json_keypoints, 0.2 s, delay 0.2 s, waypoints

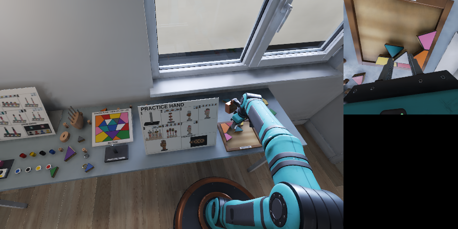R 421 -293 56, 0 0 -100, -7 100 0, 40. Camera 140 298 898, 51 -26 -82, -45 -89 1
{"arm": {"points": [420.6, -292.6, 175.8, 422.8, -322.8, 55.8, 418.7, -262.5, 55.8]}}

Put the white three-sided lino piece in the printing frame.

{"arm": {"points": [421.0, -292.2, 169.3, 422.6, -320.8, 49.2, 418.2, -263.2, 49.3]}}
